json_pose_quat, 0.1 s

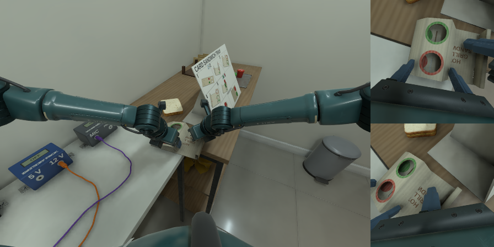R 550 12 17, 48 36 -80, 59 -80 0, 0. L 491 116 29, 47 -9 -88, -27 -96 -5, 86. Base. Head 6 40. Camera 111 8 443, 76 8 -64, 10 -99 0
{"right": {"position": [0.550, 0.012, 0.017], "rotation": [0.100, -0.901, -0.296, -0.300], "gripper": 0.000}, "left": {"position": [0.491, 0.116, 0.029], "rotation": [0.010, 0.960, -0.137, 0.245], "gripper": 0.086}, "base": [0.000, 0.000, 0.000], "head": [0.104, 0.699]}

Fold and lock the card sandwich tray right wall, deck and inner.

{"right": {"position": [0.549, 0.012, 0.004], "rotation": [0.098, -0.904, -0.297, -0.290]}, "left": {"position": [0.494, 0.124, 0.026], "rotation": [0.008, 0.961, -0.137, 0.241], "gripper": 0.081}}
